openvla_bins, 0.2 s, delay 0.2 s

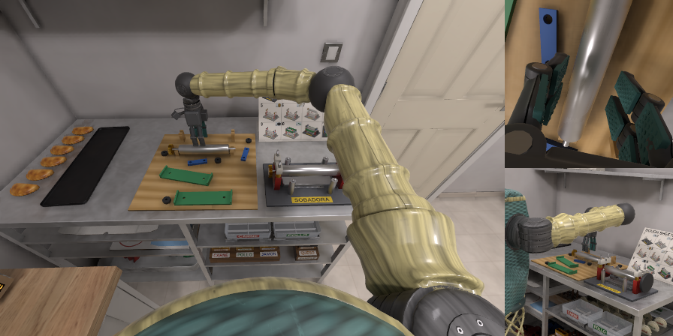R -227 -129 887, 1 71 70, -1 -70 71, 53. Base. Head -19 45. Camera 1498, 0 -70 -71

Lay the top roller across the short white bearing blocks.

128 130 131 128 128 128 120 128 128 128 128 128
